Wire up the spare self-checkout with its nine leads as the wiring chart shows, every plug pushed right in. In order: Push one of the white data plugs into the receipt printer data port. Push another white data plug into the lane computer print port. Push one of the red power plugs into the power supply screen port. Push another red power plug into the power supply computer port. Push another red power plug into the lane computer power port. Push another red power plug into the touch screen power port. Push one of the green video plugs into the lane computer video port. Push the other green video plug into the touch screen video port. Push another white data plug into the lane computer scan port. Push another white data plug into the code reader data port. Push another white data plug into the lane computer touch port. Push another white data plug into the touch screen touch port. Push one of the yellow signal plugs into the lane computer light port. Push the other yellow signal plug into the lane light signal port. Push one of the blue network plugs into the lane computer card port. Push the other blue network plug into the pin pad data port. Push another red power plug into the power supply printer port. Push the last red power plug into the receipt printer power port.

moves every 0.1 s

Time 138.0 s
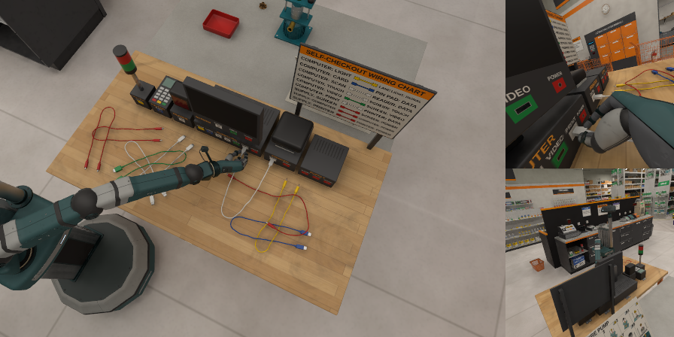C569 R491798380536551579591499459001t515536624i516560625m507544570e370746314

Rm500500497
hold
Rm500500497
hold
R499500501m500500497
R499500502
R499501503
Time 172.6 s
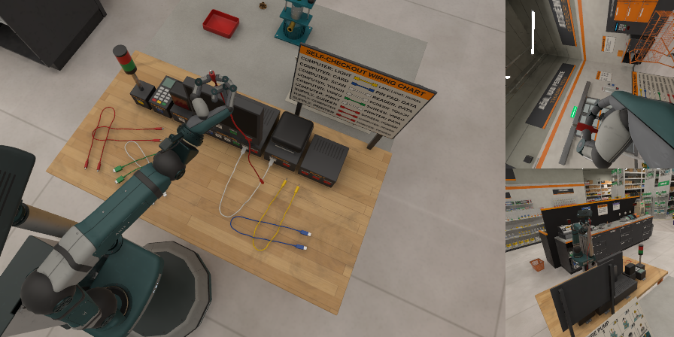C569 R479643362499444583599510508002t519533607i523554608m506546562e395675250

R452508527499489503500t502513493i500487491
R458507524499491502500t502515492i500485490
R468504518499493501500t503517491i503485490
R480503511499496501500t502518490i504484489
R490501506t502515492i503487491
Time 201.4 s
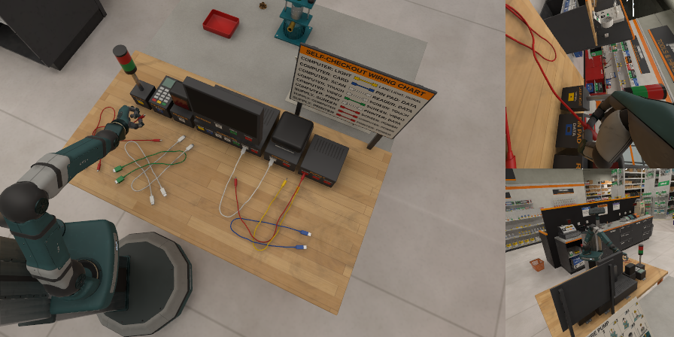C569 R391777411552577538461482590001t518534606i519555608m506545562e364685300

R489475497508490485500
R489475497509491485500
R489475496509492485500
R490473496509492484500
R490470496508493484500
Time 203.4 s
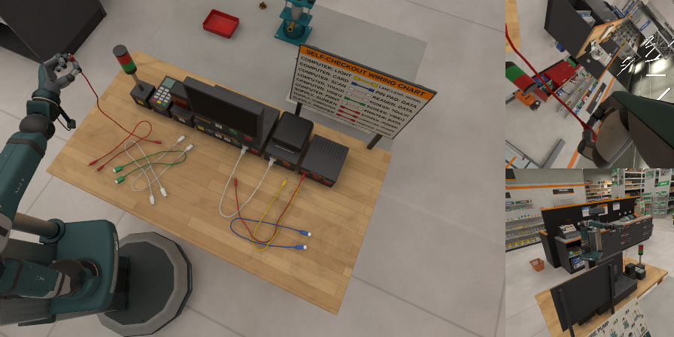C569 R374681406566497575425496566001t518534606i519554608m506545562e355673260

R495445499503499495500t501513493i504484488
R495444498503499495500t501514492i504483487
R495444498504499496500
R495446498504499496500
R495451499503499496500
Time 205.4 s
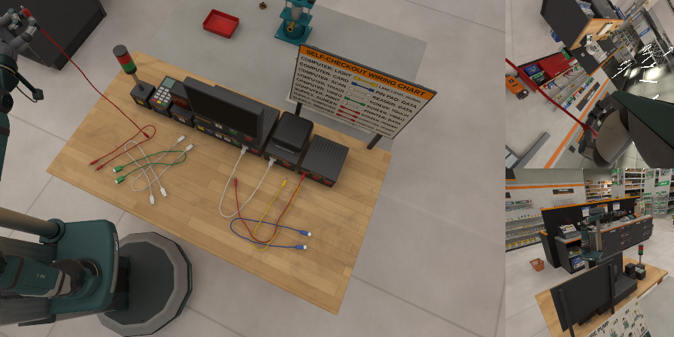C569 R371643405564484576423499564001t516534607i521554608m506545562e355673262

Rt502504498
hold
hold
hold
hold
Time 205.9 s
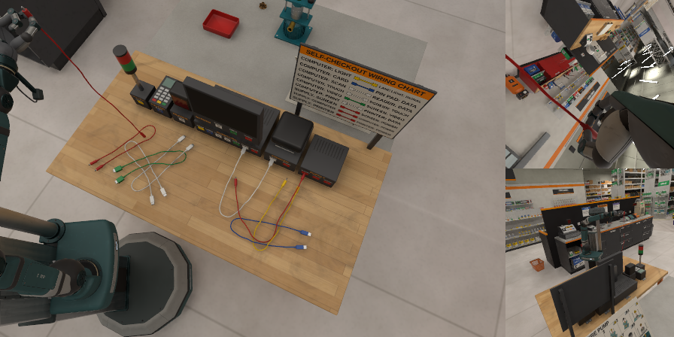C569 R371643405564484576423499564001t518534607i521554608m506545562e355673262

hold
hold
hold
hold
hold
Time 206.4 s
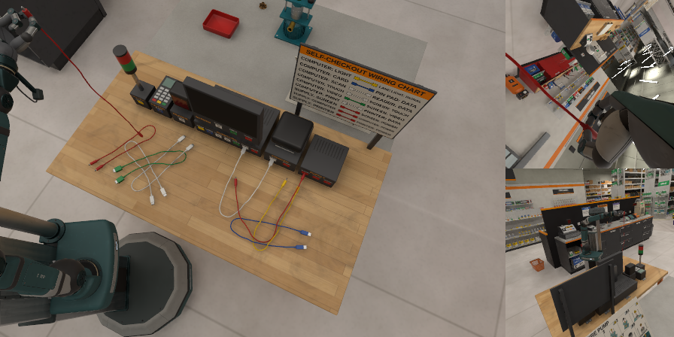C569 R371643405564485576423499564001t518534607i521554608m506545562e355673262

hold
hold
hold
hold
hold
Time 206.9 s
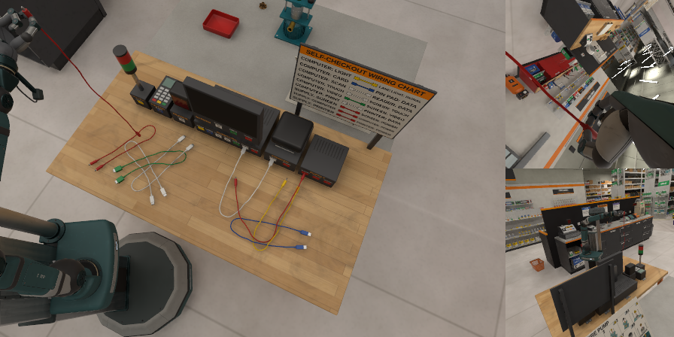C569 R371643405564485576423499564001t518534607i521554608m506545562e355673262

hold
hold
hold
hold
hold
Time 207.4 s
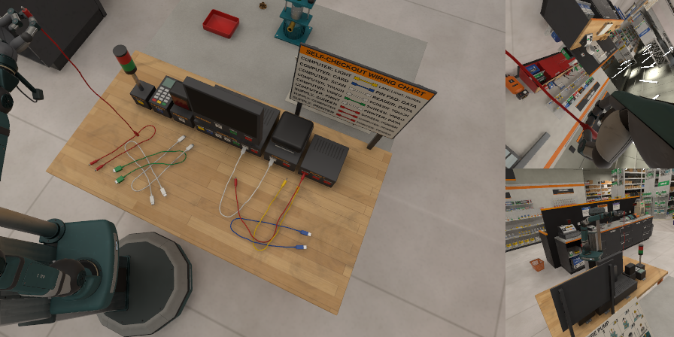C569 R371643405564485576423499564001t518534607i521554608m506545562e355673262

hold
hold
hold
hold
hold
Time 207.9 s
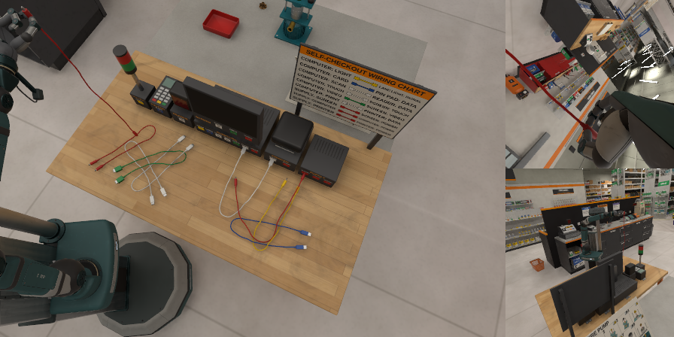C569 R371643405564485576423499564001t518534607i521554608m506545562e355673262

hold
hold
hold
hold
Rt502505498
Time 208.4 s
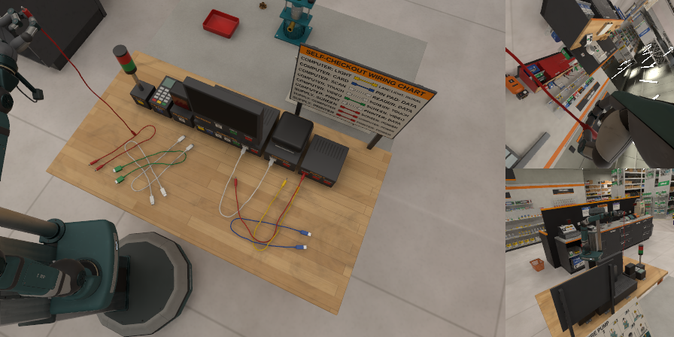C569 R371643405564485576423499564001t518534607i521554608m506545562e355673262

R501500499 B500500499
B500500491
B500500477
R501500500 B500500461
B500500447
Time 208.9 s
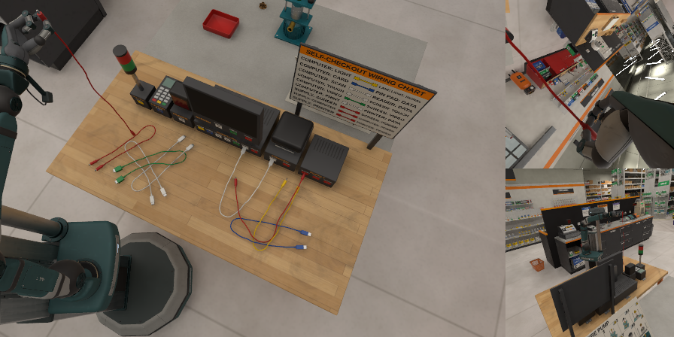C569 R382643402569485570429499570001t519533607i521554608m506545562e355673261

R501499500 B500500436
R501499499 B500500429
B500500425
B500500423
B500500426
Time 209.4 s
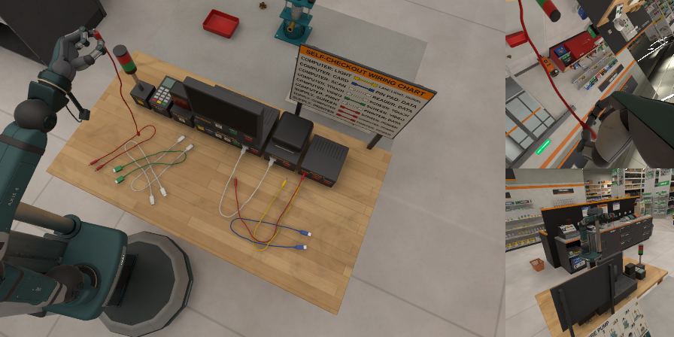C569 R419643386585485550449499586001t519533607i521554607m506545562e356673257

B500500432
R500500500499500500500 B500500441
B500500452
B500500466
R499500500 B500500481
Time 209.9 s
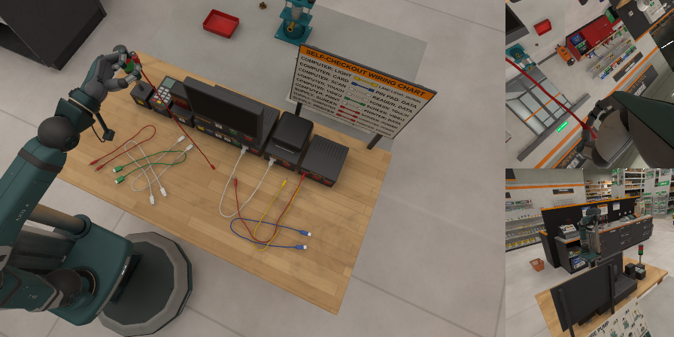C569 R440643370593485534465500594001t519533608i521554607m506545562e356673254

B504500494
R499499501 B517500500
B531500501
B539500500
B534500500
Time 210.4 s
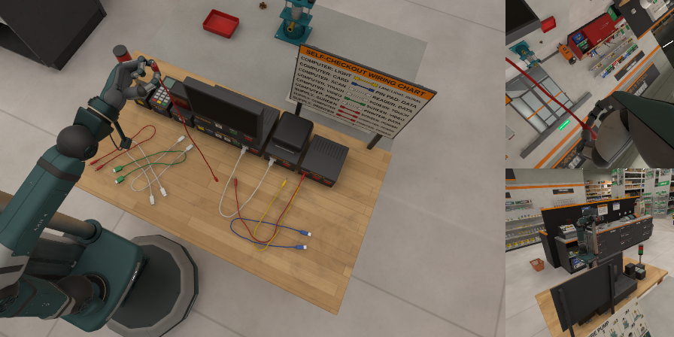C569 R453643365593485534466499594001t519533608i521554607m506545562e365673250

B520500500
B506500498
R496500501 B500500493
B499500491
hold
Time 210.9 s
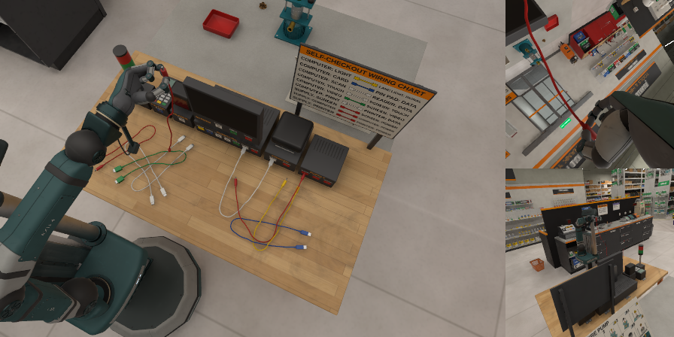C569 R456643362593485532467500594001t519533608i521554607m506545562e370673247

hold
hold
hold
hold
Rt501507496i500491495
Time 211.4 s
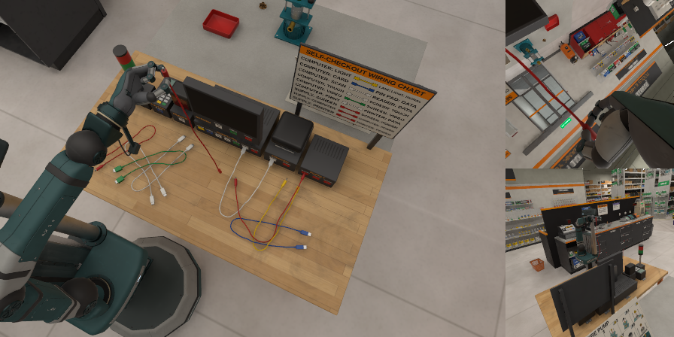C569 R456643362593485532467500594002t519533608i521554607m506545562e370673247

hold
R502501504
R506502509500500499500
R510504517
R513505522500500499500
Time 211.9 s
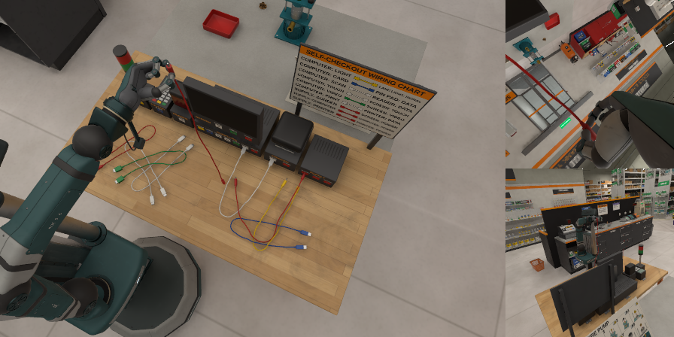C569 R459644367593484532467500594001t520533608i521554608m506545562e372674251

R512505521
R509504517500500498500
R505502510
hold
hold
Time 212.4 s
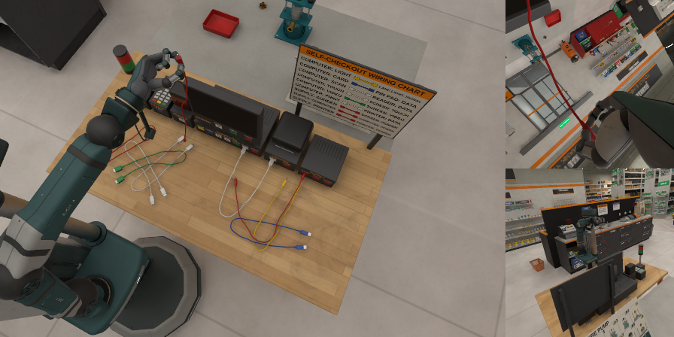C569 R463645373593482533467501594002t520533607i521554608m506545562e376675257

hold
hold
hold
hold
hold
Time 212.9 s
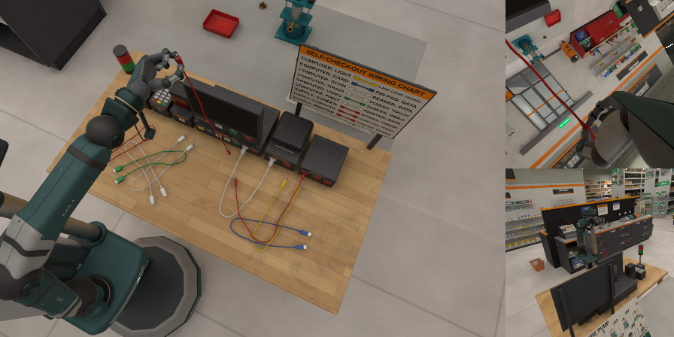C569 R463645373593482533467501594002t520533607i521554608m506545562e376675257

hold
hold
hold
hold
hold
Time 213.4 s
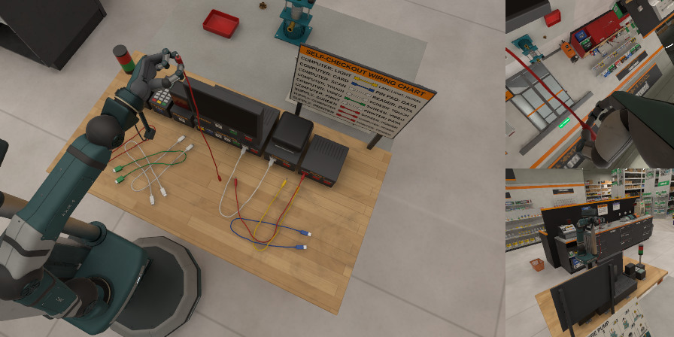C569 R463645373593482533467501594002t520533607i521554608m506545562e376675257

hold
hold
hold
hold
hold
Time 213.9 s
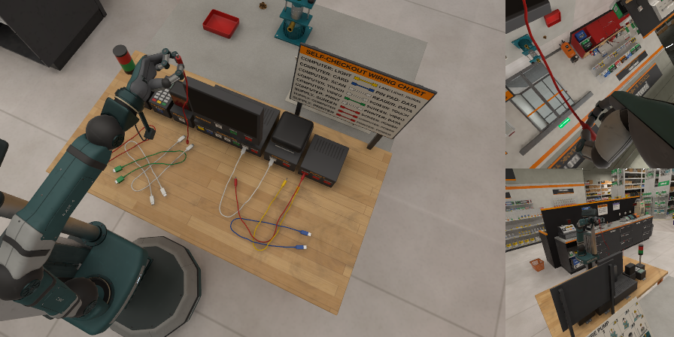C569 R463645373593482533467501594002t520533607i521554608m506545562e376675257

hold
hold
hold
hold
hold
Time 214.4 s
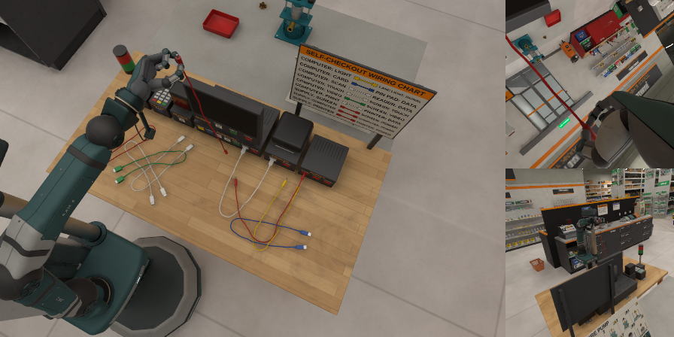C569 R463645373593482533467501594002t520533607i521554608m506545562e376675257

hold
hold
hold
hold
hold
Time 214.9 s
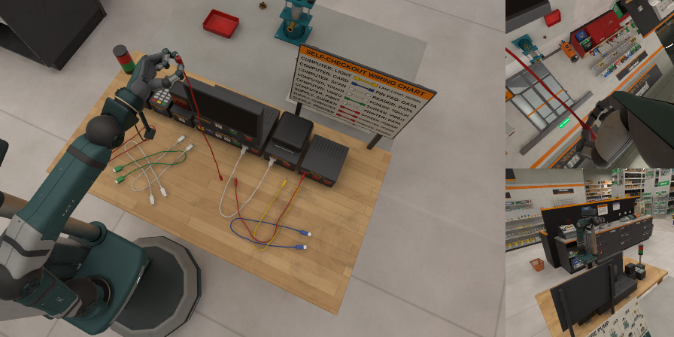C569 R463645373593482533467501594002t520533607i521554608m506545562e376675257

hold
Rt499507496i500492495
hold
hold
hold
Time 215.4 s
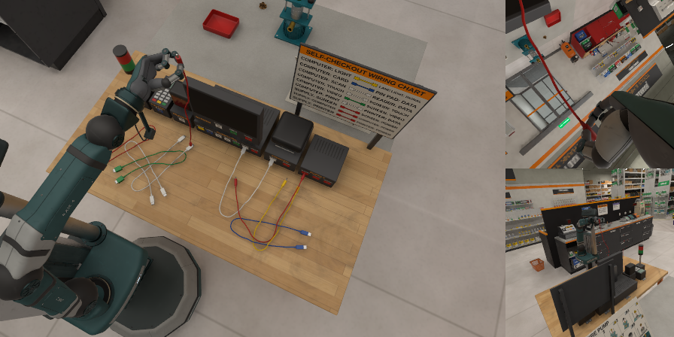C569 R463645373593482533467501594001t519533607i520554608m506545562e376675257

hold
hold
hold
hold
hold
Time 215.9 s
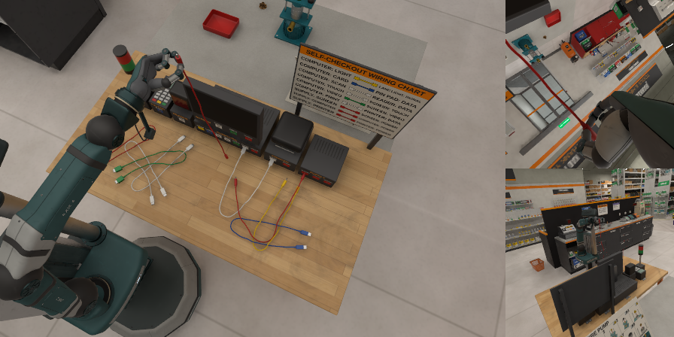C569 R463645373593482533467501594001t519533607i520554608m506545562e376675257

hold
hold
hold
hold
hold
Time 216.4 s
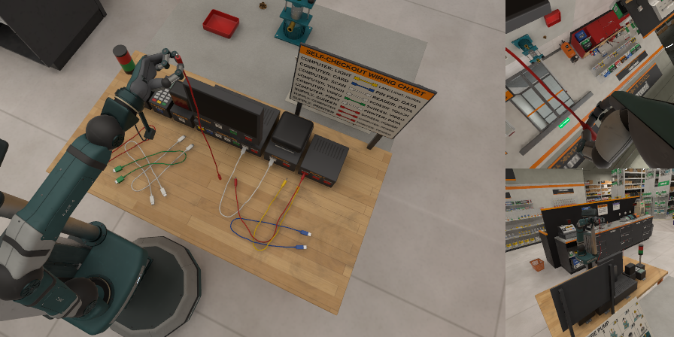C569 R463645373593482533467501594001t519533607i520554608m506545562e376675257

hold
hold
hold
hold
hold
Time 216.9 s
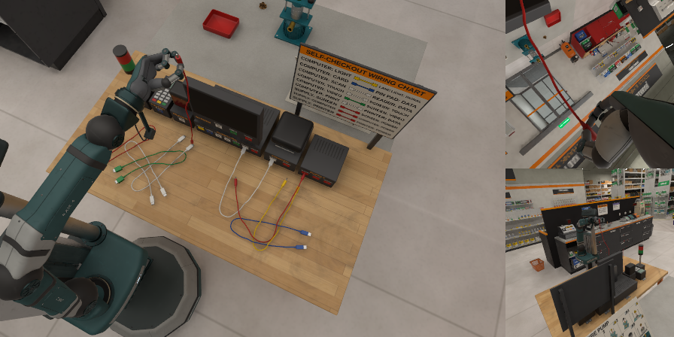C569 R463645373593482533467501594001t519533607i520554608m506545562e376675257

hold
hold
hold
hold
hold
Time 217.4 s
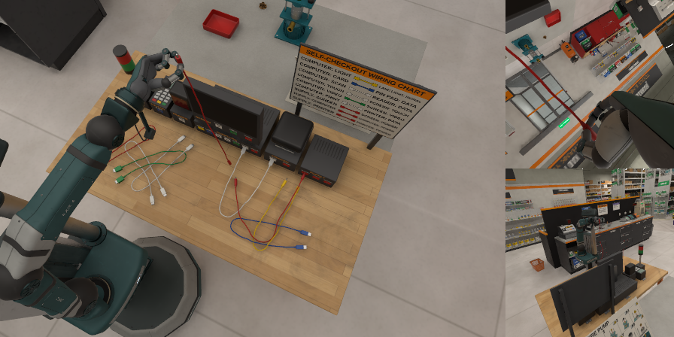C569 R463645373593482533467501594001t519533607i520554608m506545562e376675257

hold
hold
hold
hold
hold
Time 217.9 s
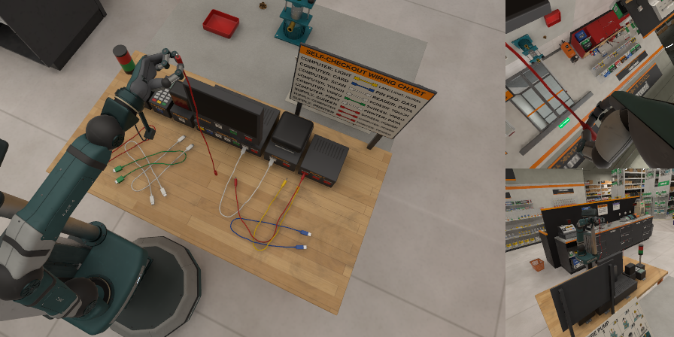C569 R463645373593482533467501594001t519533607i520554608m506545562e376675257

hold
hold
hold
hold
hold
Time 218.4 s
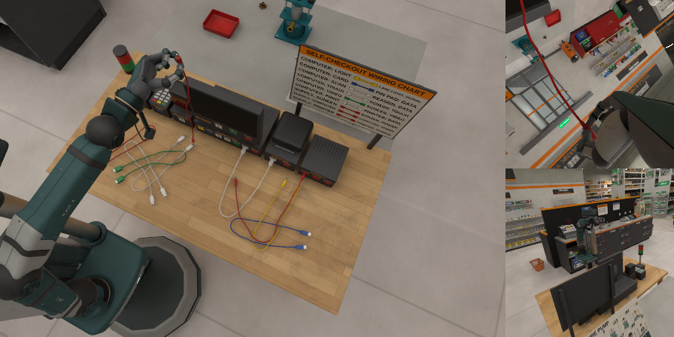C569 R463645373593482533467501594001t519533607i520554608m506545562e376675257

hold
hold
hold
hold
hold
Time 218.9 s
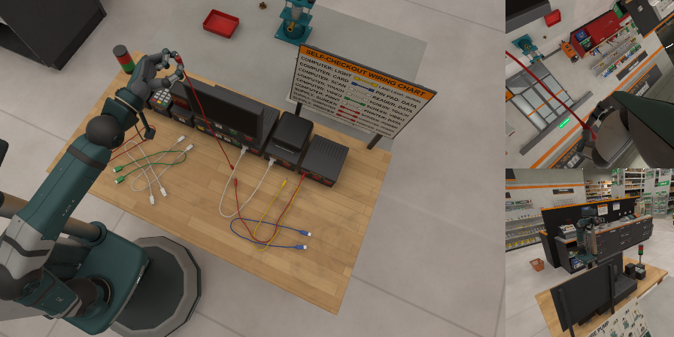C569 R463645373593482533467501594001t519533607i520554608m506545562e376675257

hold
hold
hold
hold
hold
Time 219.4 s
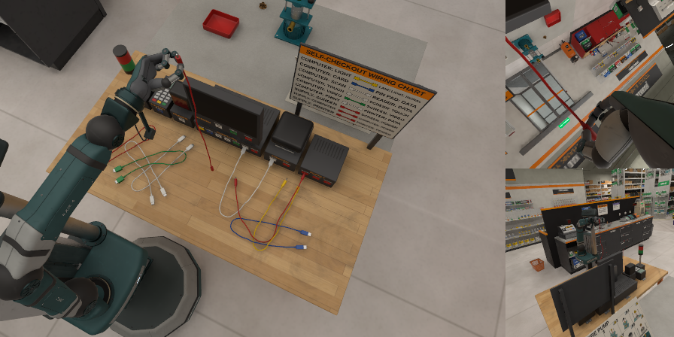C569 R463645373593482533467501594001t519533607i520554608m506545562e376675257

hold
hold
hold
hold
hold
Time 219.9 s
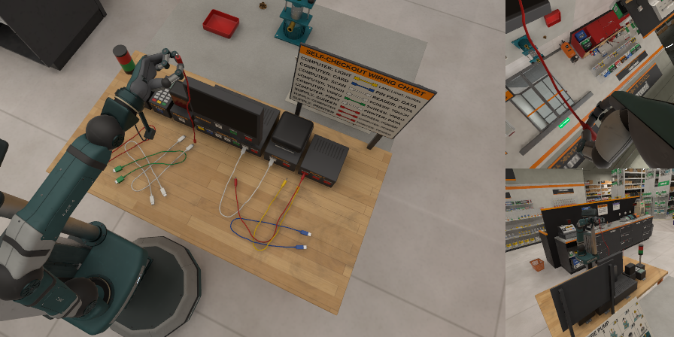C569 R463645373593482533467501594001t519533607i520554608m506545562e376675257

hold
hold
hold
hold
hold
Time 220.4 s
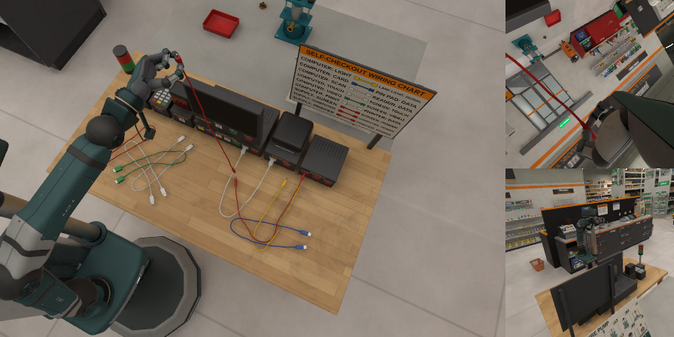C569 R463645373593482533467501594001t519533607i520554608m506545562e376675257

hold
hold
hold
hold
hold
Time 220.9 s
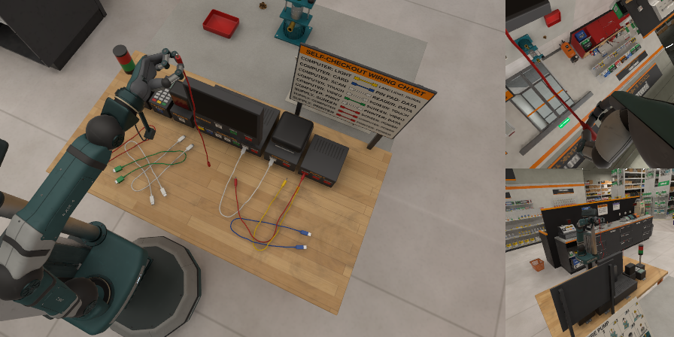C569 R463645373593482533467501594001t519533607i520554608m506545562e376675257

hold
hold
hold
hold
hold
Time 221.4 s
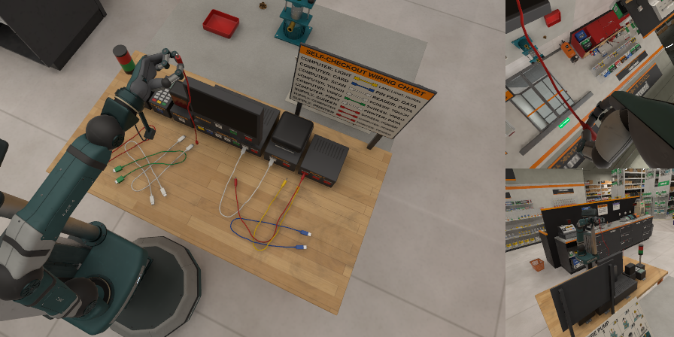C569 R463645373593482533467501594001t519533607i520554608m506545562e376675257

hold
hold
hold
hold
hold
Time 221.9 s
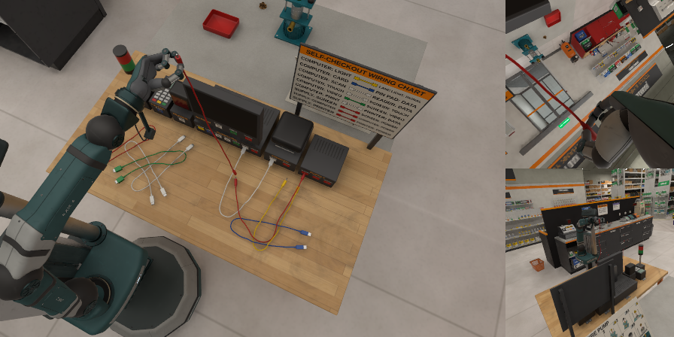C569 R463645373593482533467501594001t519533607i520554608m506545562e376675257

hold
hold
hold
hold
hold
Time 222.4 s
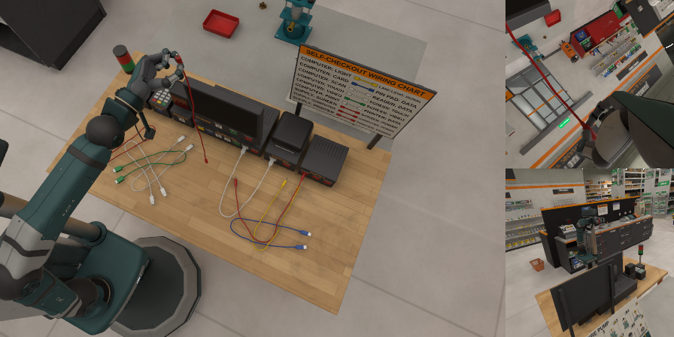C569 R463645373593482533467501594001t519533607i520554608m506545562e376675257

hold
hold
hold
hold
hold
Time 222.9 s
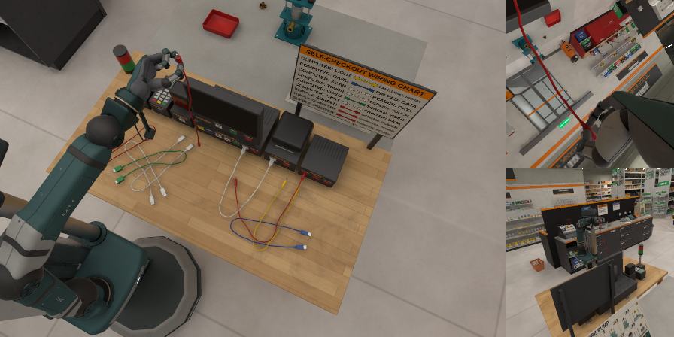C569 R463645373593482533467501594001t519533607i520554608m506545562e376675257

hold
hold
Rt499506496
hold
hold
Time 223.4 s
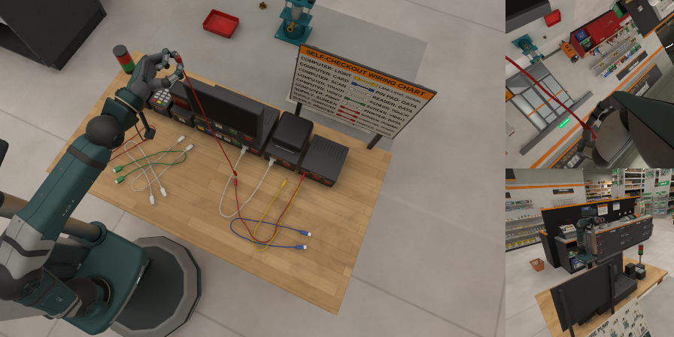C569 R463645373593482533467501594001t518534607i520554608m506545562e376675257

hold
hold
hold
hold
hold
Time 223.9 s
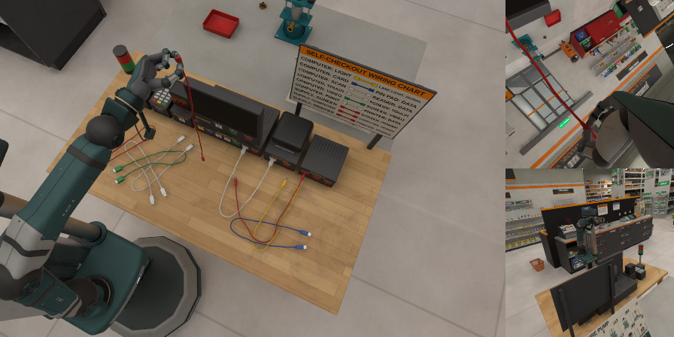C569 R463645373593482533467501594001t518534607i520554608m506545562e376675257

hold
hold
hold
hold
hold
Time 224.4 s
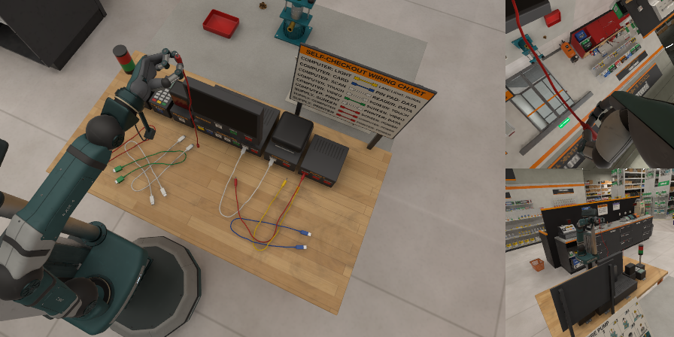C569 R463645373593482533467501594001t518534607i520554608m506545562e376675257

hold
hold
hold
hold
hold
